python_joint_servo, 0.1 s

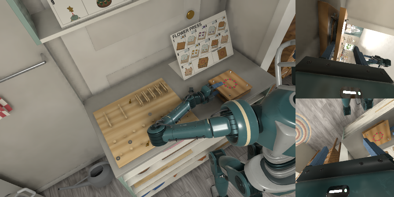R joints 156 51 -111 117 -41 102 -117, 287 -205 321, 0 0 -100, 0 100 0, 110. L joints 31 75 -61 124 -4 23 -28, 380 126 74, 34 -93 -11, 3 -10 99, 58. Torso joints 341. Base. Camera -301 538 980, 62 0 -79, -15 -98 -12
right.servo_j([2.717, 0.891, -1.939, 2.036, -0.712, 1.774, -2.041])
right.gripper.move(0.110)
left.servo_j([0.536, 1.310, -1.065, 2.162, -0.077, 0.394, -0.488])
left.gripper.move(0.058)
torso.move(0.341)
base.move(0.000, 0.000, 0.000)

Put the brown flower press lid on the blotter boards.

left.servo_j([0.533, 1.309, -1.063, 2.161, -0.075, 0.395, -0.491])
left.gripper.move(0.072)
